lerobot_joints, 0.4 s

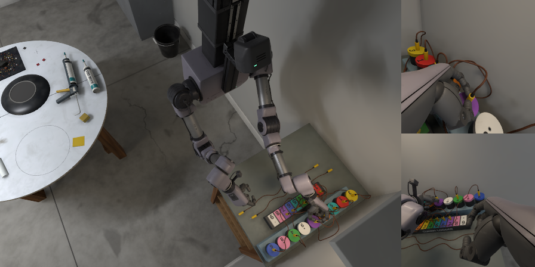R joints 29 -3 120 23 -103 47, 563 -146 205, 9 71 -70, 96 -24 -12, 9, tips 15 30 108, 22 63 109, 5 44 74, -11 40 66, -27 37 60. L joints 58 -19 32 -39 -43 107, 824 62 127, 60 -48 -64, -54 -83 13, 0, tips 14 -36 109, 22 -56 110, 5 -45 63, -12 -43 55, -28 -40 51. Torso joints 513. Base. Camera 600 -434 1367, -33 19 -92, 51 86 -1
{"right_j1.pos": 29.1, "right_j2.pos": -3.0, "right_j3.pos": 119.9, "right_j4.pos": 22.5, "right_j5.pos": -102.7, "right_j6.pos": 47.1, "right_grip.pos": 9, "right_thumb_x.pos": 15.4, "right_thumb_y.pos": 29.6, "right_thumb_z.pos": 108.3, "right_index_x.pos": 22.3, "right_index_y.pos": 62.9, "right_index_z.pos": 109.3, "right_middle_x.pos": 5.0, "right_middle_y.pos": 43.6, "right_middle_z.pos": 74.2, "right_ring_x.pos": -11.3, "right_ring_y.pos": 39.7, "right_ring_z.pos": 66.2, "right_little_x.pos": -27.0, "right_little_y.pos": 37.4, "right_little_z.pos": 59.5, "left_j1.pos": 57.8, "left_j2.pos": -19.0, "left_j3.pos": 31.6, "left_j4.pos": -39.1, "left_j5.pos": -43.1, "left_j6.pos": 106.6, "left_grip.pos": 0, "left_thumb_x.pos": 14.0, "left_thumb_y.pos": -35.8, "left_thumb_z.pos": 108.6, "left_index_x.pos": 21.7, "left_index_y.pos": -56.1, "left_index_z.pos": 109.7, "left_middle_x.pos": 5.0, "left_middle_y.pos": -45.4, "left_middle_z.pos": 62.7, "left_ring_x.pos": -11.8, "left_ring_y.pos": -42.9, "left_ring_z.pos": 55.4, "left_little_x.pos": -27.7, "left_little_y.pos": -39.9, "left_little_z.pos": 51.0, "t1.pos": 513.2, "forward.pos": 0.0, "left.pos": 0.0, "turn_left.pos": 0.0}

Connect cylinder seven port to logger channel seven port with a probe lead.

{"right_j1.pos": 29.0, "right_j2.pos": -3.0, "right_j3.pos": 120.1, "right_j4.pos": 22.5, "right_j5.pos": -102.8, "right_j6.pos": 47.1, "right_grip.pos": 9, "right_thumb_x.pos": 15.4, "right_thumb_y.pos": 29.7, "right_thumb_z.pos": 108.3, "right_index_x.pos": 22.4, "right_index_y.pos": 62.8, "right_index_z.pos": 109.4, "right_middle_x.pos": 5.0, "right_middle_y.pos": 43.9, "right_middle_z.pos": 74.0, "right_ring_x.pos": -11.7, "right_ring_y.pos": 40.2, "right_ring_z.pos": 65.6, "right_little_x.pos": -27.4, "right_little_y.pos": 37.7, "right_little_z.pos": 59.1, "left_j1.pos": 56.9, "left_j2.pos": -18.9, "left_j3.pos": 31.2, "left_j4.pos": -39.8, "left_j5.pos": -42.3, "left_j6.pos": 107.3, "left_grip.pos": 0, "left_thumb_x.pos": 20.3, "left_thumb_y.pos": -62.5, "left_thumb_z.pos": 90.5, "left_index_x.pos": 19.7, "left_index_y.pos": -32.3, "left_index_z.pos": 90.7, "left_middle_x.pos": 5.0, "left_middle_y.pos": -45.4, "left_middle_z.pos": 62.7, "left_ring_x.pos": -11.6, "left_ring_y.pos": -42.6, "left_ring_z.pos": 55.9, "left_little_x.pos": -27.9, "left_little_y.pos": -39.8, "left_little_z.pos": 51.0, "t1.pos": 512.9, "forward.pos": 0.0, "left.pos": 0.0, "turn_left.pos": 0.0}
